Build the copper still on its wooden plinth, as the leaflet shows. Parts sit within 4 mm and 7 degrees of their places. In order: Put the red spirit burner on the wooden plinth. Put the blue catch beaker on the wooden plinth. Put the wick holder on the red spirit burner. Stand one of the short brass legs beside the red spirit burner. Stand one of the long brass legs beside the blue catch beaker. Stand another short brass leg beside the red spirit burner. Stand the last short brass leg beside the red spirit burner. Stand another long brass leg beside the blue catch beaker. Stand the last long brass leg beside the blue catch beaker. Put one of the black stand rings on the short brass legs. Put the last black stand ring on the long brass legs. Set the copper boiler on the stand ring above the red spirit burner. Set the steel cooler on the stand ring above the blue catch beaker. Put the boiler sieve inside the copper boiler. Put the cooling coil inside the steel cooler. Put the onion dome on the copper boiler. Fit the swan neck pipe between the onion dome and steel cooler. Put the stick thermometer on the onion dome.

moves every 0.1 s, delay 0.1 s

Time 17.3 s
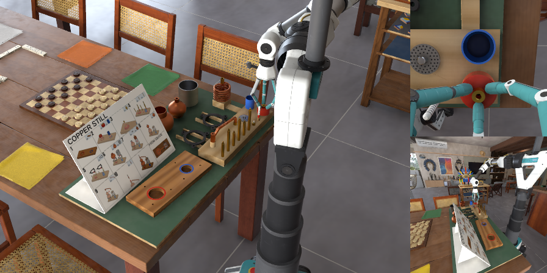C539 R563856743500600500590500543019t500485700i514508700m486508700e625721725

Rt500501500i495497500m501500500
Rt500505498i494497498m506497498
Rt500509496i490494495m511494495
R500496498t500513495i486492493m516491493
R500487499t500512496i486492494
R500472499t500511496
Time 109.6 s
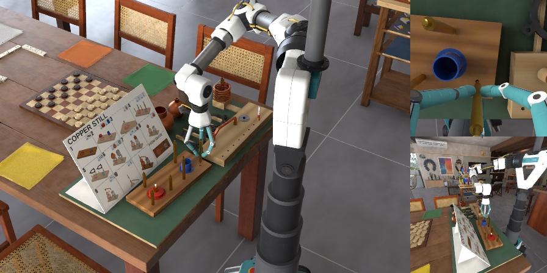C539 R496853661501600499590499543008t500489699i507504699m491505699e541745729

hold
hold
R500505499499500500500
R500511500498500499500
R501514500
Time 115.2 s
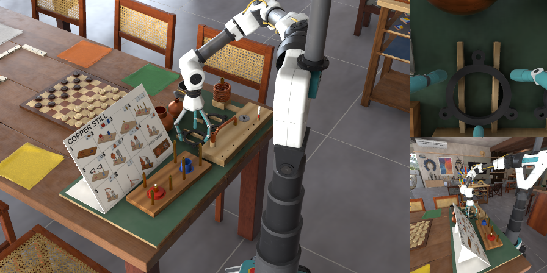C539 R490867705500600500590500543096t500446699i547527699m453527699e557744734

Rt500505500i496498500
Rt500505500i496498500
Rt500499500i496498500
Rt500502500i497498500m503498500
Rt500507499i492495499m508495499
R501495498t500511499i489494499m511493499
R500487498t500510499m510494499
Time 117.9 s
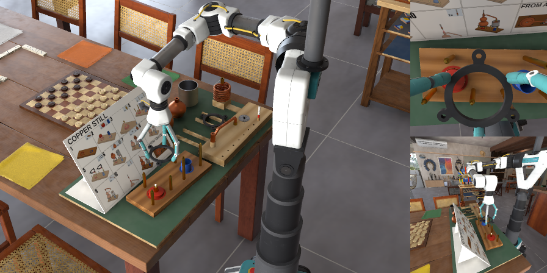C539 R460833636500600500593500537087t500452699i541524699m455527700e509739709

R486534462
R492532477i490493499m509492499
R497522489
R500512496
R501504498500500501500
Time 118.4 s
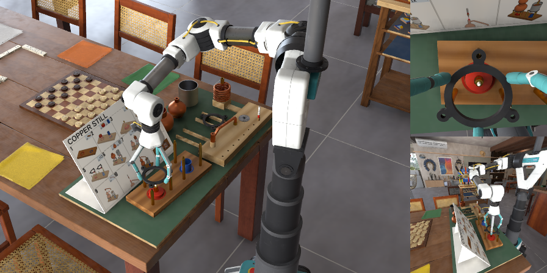C539 R456845624501600499593500536087t500452699i541524700m454526700e500747696

hold
hold
Ri491492499m510494499
hold
R501501499501500500500
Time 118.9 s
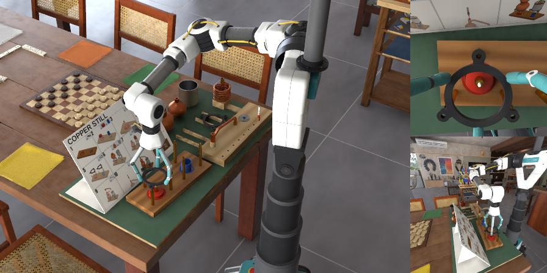C539 R456846623500600499593500536087t500452699i542524700m454526700e500748696

R501504499501499500500
R501507499
R500508499
R500508499
R501508499
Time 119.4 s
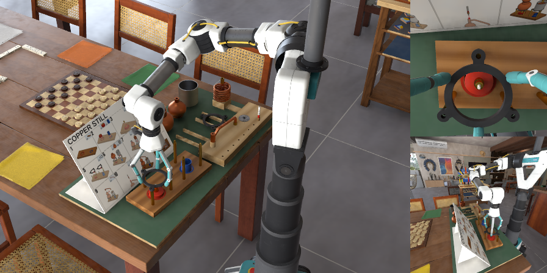C539 R455849623500600500593500537087t500452699i542523700m455526700e500749695

hold
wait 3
R500499498t500504500i495497500m505496500
Rt500501500i500500501m500500501
Rt500499500i501500500m499501500
R501499499t500498500i501500500m499501500
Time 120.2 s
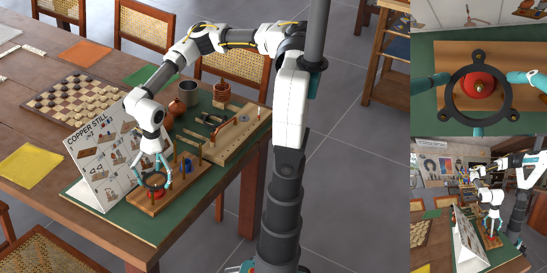C539 R455851623500600500593500537088t500451699i542524700m454527700e500750695

Rt500498500i502501500m498501500
Rt500497500i502501500m498501500
Rt500493500i506504499m495502499
Rm497501499
Rm499500500
Ri501501500m501499500
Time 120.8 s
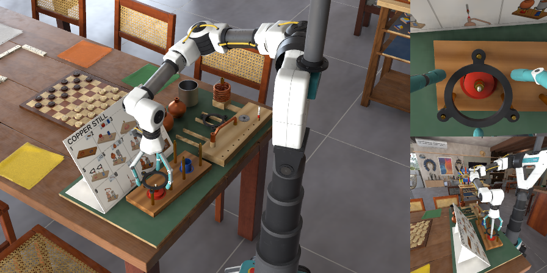C539 R456851623500600500593500537102t500443699i549528699m449529699e500750695

R501495499
R501486499
R502472503t500501500i499499500m501500500
R506457510
R512453524
R520459540
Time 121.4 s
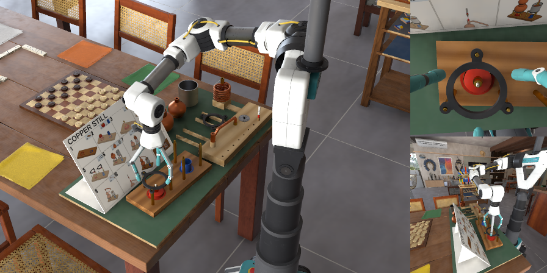C539 R456846624500600500593500537102t500443699i549528699m450529699e501747697

R527472553
R530484561500499499500
R532492564e551486548
R532498565
R533501565501499499500
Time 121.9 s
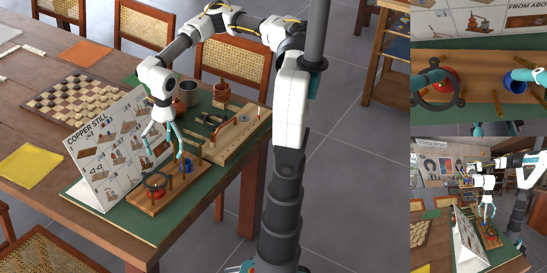C539 R466832645500600500593500537101t500444699i549528699m450529699e516739716

R533504565
R532506565501498500500
R532509565
R532511564500498500500
R532512564
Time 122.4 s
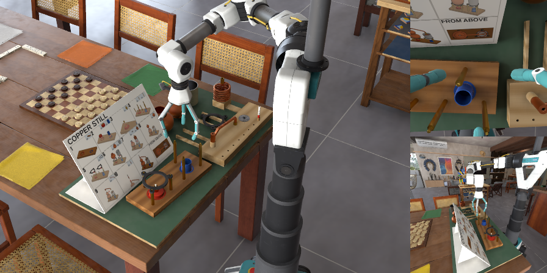C539 R479834673500600500592500539101t500444699i549528699m451529699e541736731

R532513564e560493516
R531514564501499500500
R531515564501498500500
R531517563
R531520563
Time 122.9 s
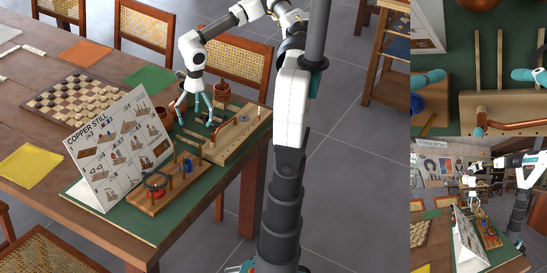C539 R492840700500600500591500541101t500444699i549528699m451529699e565733737

R531522562500499500500
R530526560
R528529557
R524530547501499500500
R517528533
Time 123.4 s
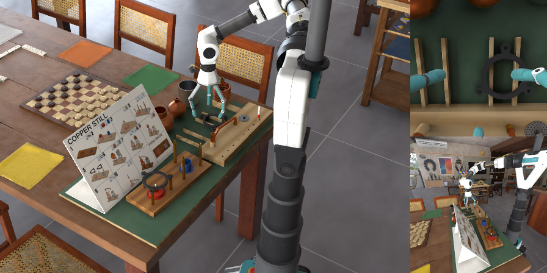C539 R504849723500600500591500542101t500444699i549528699m451529699e581733738

R510521518
hold
hold
R501500499
hold
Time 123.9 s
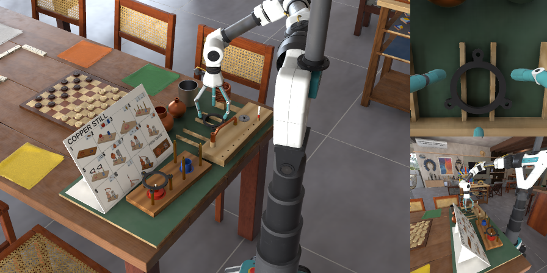C539 R509859735500600500590500543101t500444699i549528699m451529699e582735738

hold
R501507498
R501516498
R501523498e486506500
R500524498t500503500i497499500m502498500e485509499
R500517499500500500500t500505500i495498500m504497500e489507499
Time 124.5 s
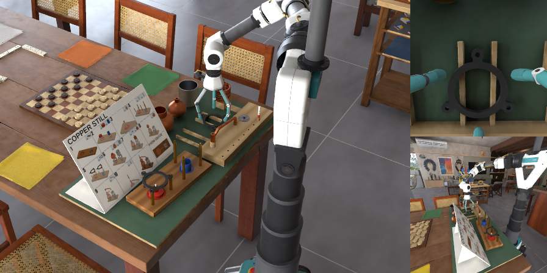C539 R510863734500600500590500543101t500444699i549528699m451529699e580736738

Rt500505500i495497500m504497500e494506499
Rt500505500i496497500m501500500
Rt500505500i496497500m500501500
Rt500505500i496498500
Rt500500501i496498500
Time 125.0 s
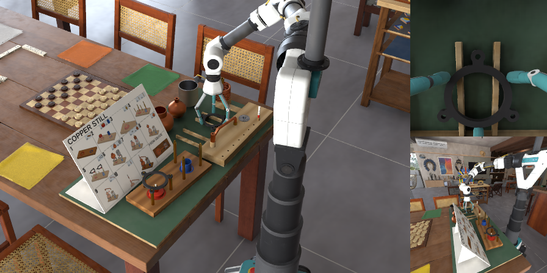C539 R509868734501600500590499543089t500451699i542524699m453528699e577738737

Rt500502500m504497500
Rt500507499i492495499m510494499
R501495498t500510499i490494499m513493500
R501487498i490494499
R499473495i489494499m511493499
R497457488m511492499
R493447476
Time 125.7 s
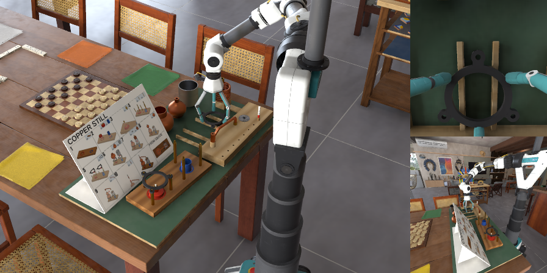C539 R510864734500600500590500543086t500452699i541523699m454527700e579736738

R489445464500501500500
R485450453
R482458445500502500500
R480465440e479497501
R479470437500502499500e471498501
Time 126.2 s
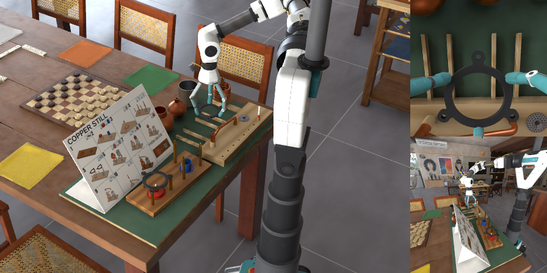C539 R505845720500600500591500542086t500452699i541524699m454527700e582732738

R479474435500502499500e463501499
R479478434500503499500e457502497
R479482433e453503495
R478484433499502500500e450504492
R479487432499502500500e447504489
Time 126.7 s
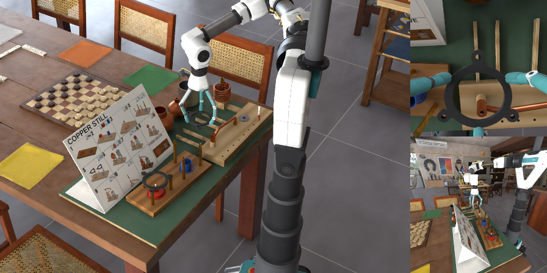C539 R495835694500600501592499539086t500452699i541524699m454527700e566732737

R478489432499502500500
R479494432500502500500
R479499434500502500500
R483506444
R488512460
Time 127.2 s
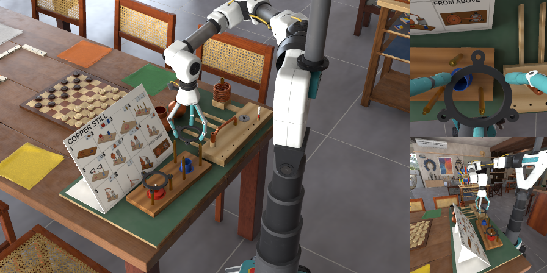C539 R485832664501600500593499536086t500452699i541524699m454527700e541735731

R494512476
R498508489
hold
hold
hold
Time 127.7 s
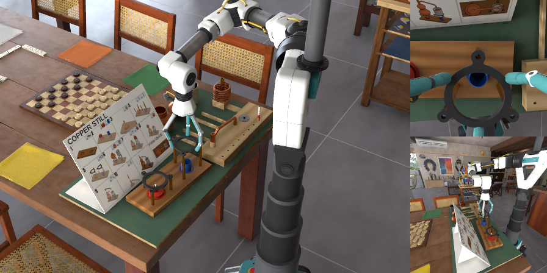C539 R482836657501600500593499535086t500452699i541524699m454527700e531739726

hold
R501502499
R500505499
R500508499500500499500
R500508499
R501508499
R501507499
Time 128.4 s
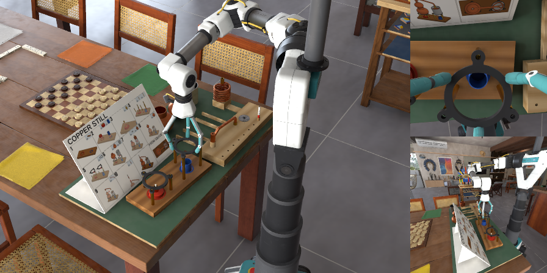C539 R482839657502600500593499536086t500452699i541524699m454527700e531740725

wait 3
Ri490493499m510492499
hold
hold
R501500499t500504500i495497500m506496500
Rt500501500i500501500m500501500
Rt500499500i501501500m499501500
Rt500498500i501501500m499501500
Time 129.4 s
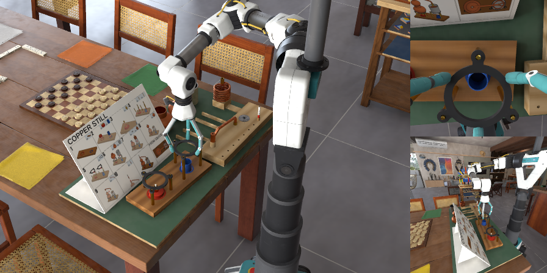C539 R482841657502600500593499536089t500451700i541524699m452528700e531741725

Rt500498500i502501500m498501500
Rt500497500i503501500m498501500
Rt500493500i507504500m495503500
Rm497502500
Rm499500500
Rm502498500
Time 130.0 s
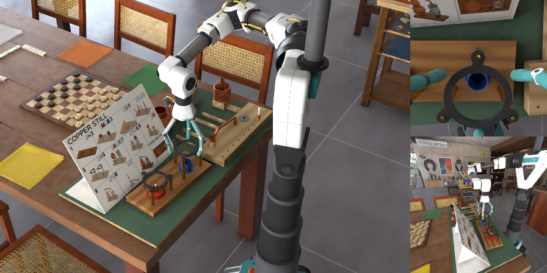C539 R482841657502600500593499536102t500444700i548528699m448530700e531742725

R500494499
R500486499i501500500m502499500
R502477506t500506500i495497500m504498500
R505469517500501500500t500511500i490494500m508496500e520480514
R507466533500503500500t500512500i489494500m510494500
R505466548500506500500t500505500i496498500m510494500
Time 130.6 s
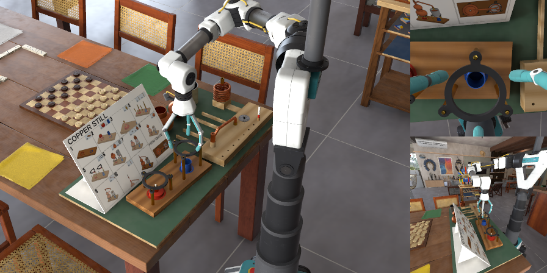C539 R483836659502600500594499535091t500449700i544526699m453527700e533739727

R501471558500509500500t500505500i496498500m504498500
R495475564500510500500i497498500m504498500
R489480566500511500500t500505499i494496499m505497499
R483483565501512501500t500501500i499499500m502499500
R477487564501513501500
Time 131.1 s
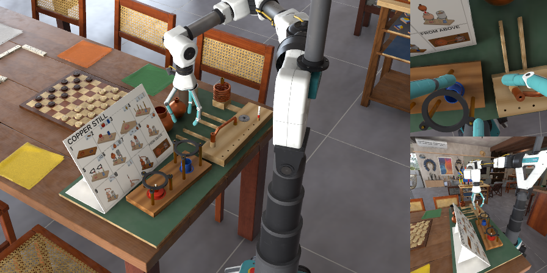C539 R482824682501600499597499525070t500459699i536521699m464521699e550731734

R472489563501513501500
R468494561501513500500e499496500
R463498558501513500500e488498497
R459506553501512500500e479501494
R455515547501511501500
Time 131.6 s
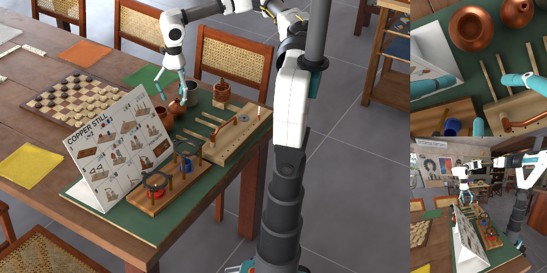C539 R471821708501600499600499506070t500459700i536521699m464521700e553730735

R459528536501510501500
R469542524501508501500
R482546512
R492540504
R497527500
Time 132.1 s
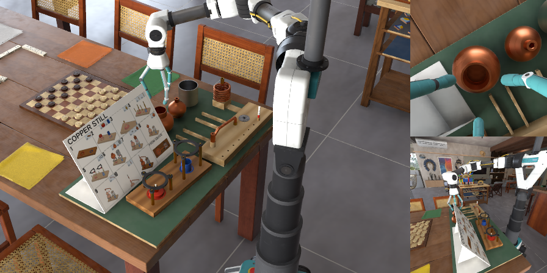C539 R456831723501600499600499493070t500459700i536521699m464521700e541735731

R500514499
hold
hold
hold
hold
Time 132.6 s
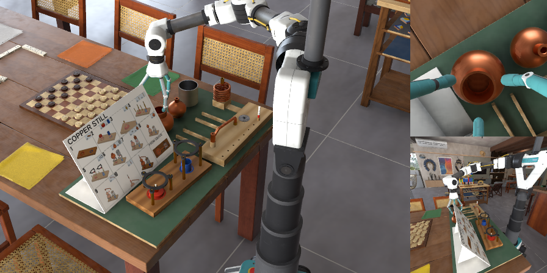C539 R455841724500600500600500493070t500459700i536521699m464521700e539738730

R501503498
R501508498
R501516497
R501520498501501500500
R501521498
R501517498t500503500i498499500m503499500
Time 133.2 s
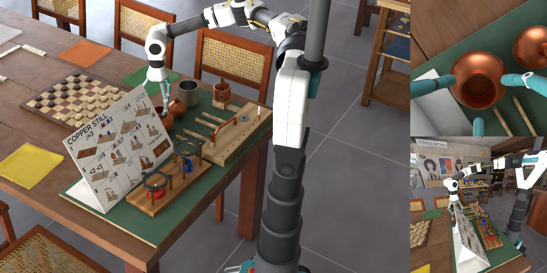C539 R455845724500600500600500492070t500459700i536521699m464521700e538740729

R501510499t500505500i496498500m504497500
R501505498t500505500i496498500m504497500
Rt500505500i496498500m504497500
Rt500505500i496498500m505498500
Rt500505500i496498500m505498500
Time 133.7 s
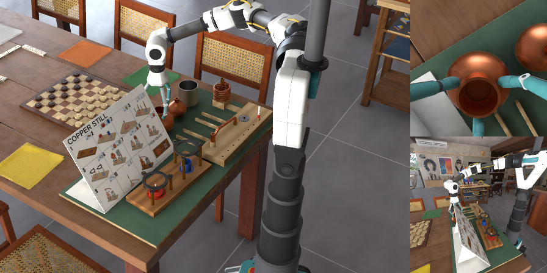C539 R455850724500600500600500492058t500465700i531518699m469517700e537743728

Rt500501500i496497500m505497500
Rt500501500i499500500m501499500
Rt500507498i493496498m507496498
R501494499t500513497i486492496m514492496
R501487499t500516496i482489495m518490495
R501472499
R500454499t500514497m517489495
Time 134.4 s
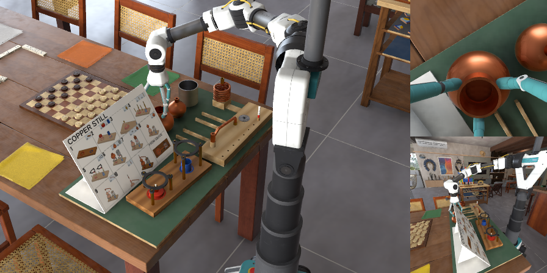C539 R455850723500600500600500492052t500468699i528517699m473516700e538742728

R501439499
R501431498
R503428497e509470507
R504428497
R506428495
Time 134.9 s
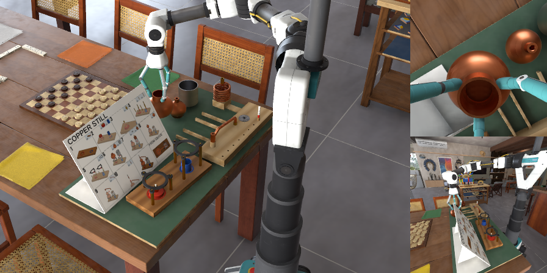C539 R455827724500600500600500492051t500469699i528517699m473516700e542733731

R509429493
R513429489
R517431486
R521434480
R525438474
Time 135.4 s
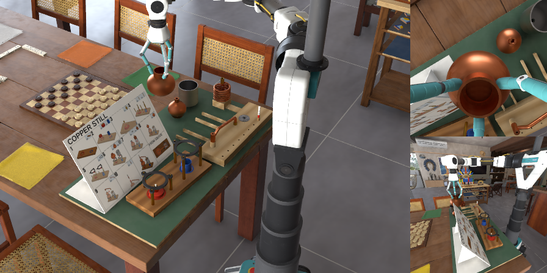C539 R459799721500600500600500492051t500469699i528517699m473516700e547722734

R528445466
R531453457
R532464449e511488502
R531475442e506492501
R527487437e498495499
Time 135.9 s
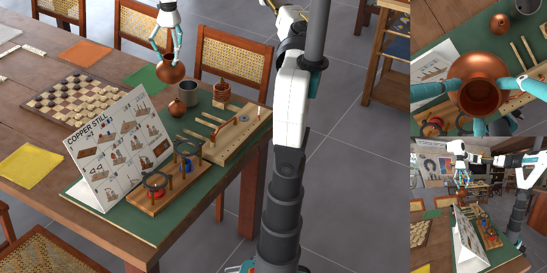C539 R470778707499600501600501492051t500469699i528517699m473516700e553716735

R522498434e492497498
R517507432
R512514432
R507520433
R502525435
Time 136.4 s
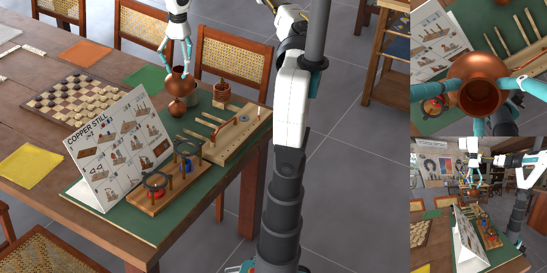C539 R478776683500600501600500492051t500469699i528517699m473516700e547714733

R497529436
R493532438e456507479
R489535440
R486537443
R482538445500500501500
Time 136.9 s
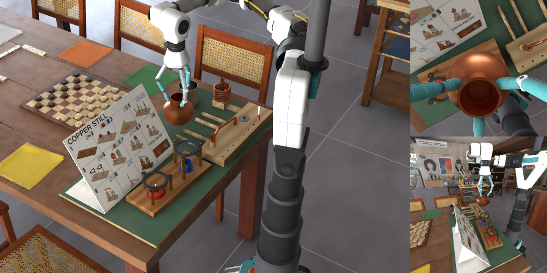C539 R476790655501600501600500492051t500469699i528517699m473516700e528717725

R479540448t500513497i483488495
R476542451
R473543454
R471544458
R470545463
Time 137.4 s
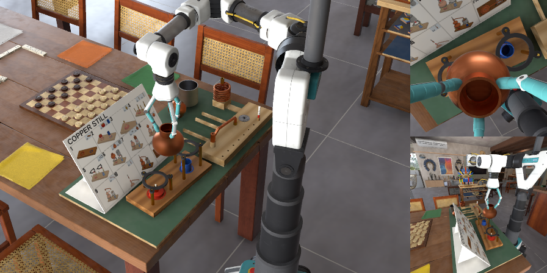C539 R468806636500600501600500492051t500468699i529517699m473516700e508725710

R474542471
R481534480
R489522489
hold
R499503498
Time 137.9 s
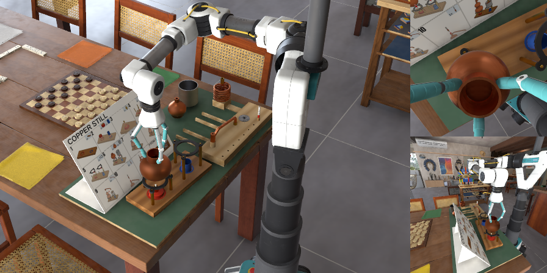C539 R457824623500600501600500492051t500468699i529517699m473516700e499734698

hold
hold
hold
R501500498
R501501498499500499500
R500503498m517488495
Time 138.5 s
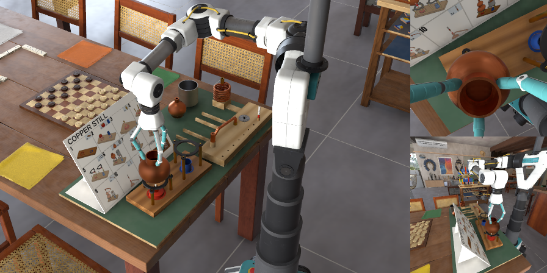C539 R456825623500600501600500492051t500468699i529517699m474516700e499735698

R500504498
R500505498500500499500
R501505498
R501506498
R501505499
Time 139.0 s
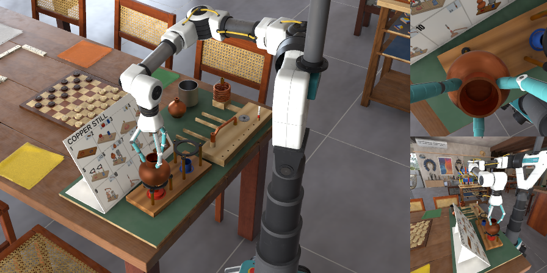C539 R456828623501600500600499492051t500468699i529517699m474516700e499737697

R501504499
hold
hold
hold
Rt500510498i487491496m512491496
Rt500503499i495497499m504497499
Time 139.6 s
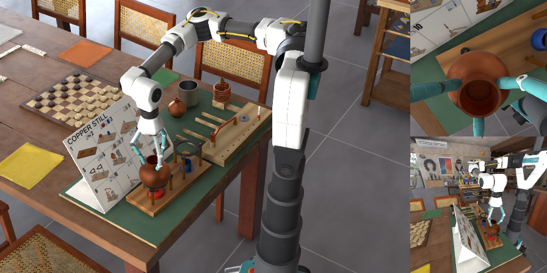C539 R456830623502600500600498492052t500468699i529517699m473516700e499738697

Rt500499500i501500500m499500500
Rt500499500i501501500m499501500
Rt500499500i502501500m499501500
Rt500498500i502501500m498501500
Rt500494500i505502500m494503500
Rt500494500i504502500m493504500
Ri503502500m495503500
hold
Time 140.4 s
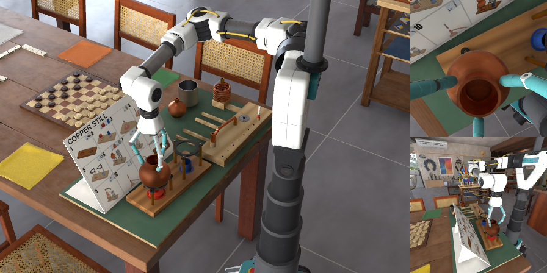C539 R456829623502600500600498492067t500460699i535520699m466520700e499738697

R501498499
R501491499e500493501
R501482499
R501470500
R502462505t500497500i503502500m497501500
R504463522t500491501i508504500m493504500
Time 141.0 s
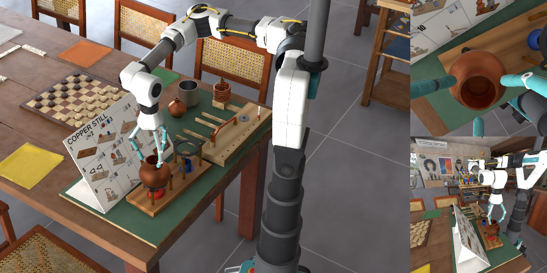C539 R456824623501600500600499492069t500459699i535520699m465521700e499735698

R508471541500499500500t500486501i512507500m488507500
R511482557500498500500t500488500i511506500m489506500
R513491565500496500500i506504500
R513496568500495500500
R513500569500494500500e549497541
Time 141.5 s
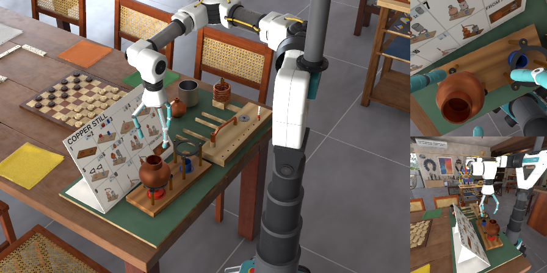C539 R460814642501600500600499494100t500444699i548528699m451528700e509729711

R513502569501493500500e549497537
R513503569501493500500e550497534
R513505568501492500500e549500530
R513505568500492500500e549499527
R513506568500492500500
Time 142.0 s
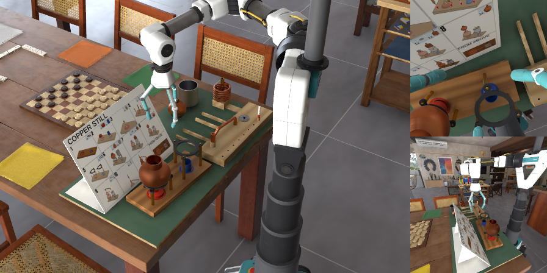C539 R464816668501600500600499503100t500444699i548528699m451528700e529728726

R513506569500492500500
R513508569501491500500
R513509569501491500500
R513509568501491500500
R513510568500491500500
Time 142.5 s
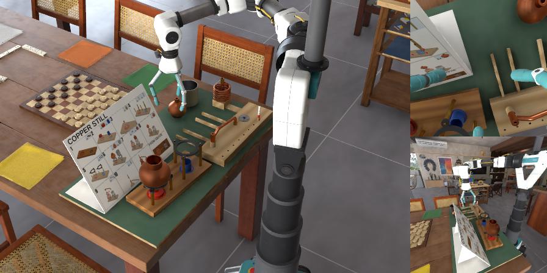C539 R470819700501600500599499517100t500444699i548528699m451528700e548728734

R513511568500491501500
R513512568501491501500e528500506
R513512568501491501500
R513512568501492500500
R513514568501492500500
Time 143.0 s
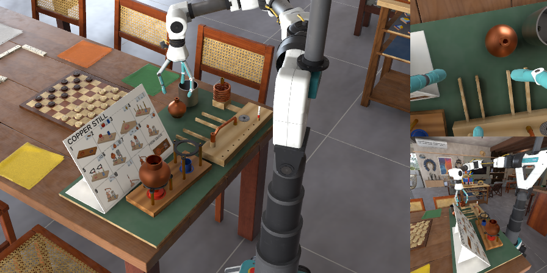C539 R475825729500600500596500529100t500444699i548528699m451528700e560729737

R513516567500492500500
R513518566500493501500
R512520565501493501500
R512524562501494501500
R511527557501494500500
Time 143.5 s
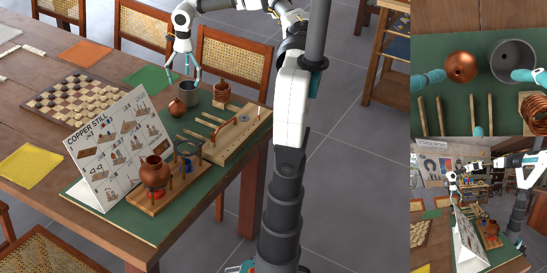C539 R481832757500600499592500539100t500444699i548528699m451528700e564732737

R509526543
R506522528
R503513513501499501500
R502505504
hold
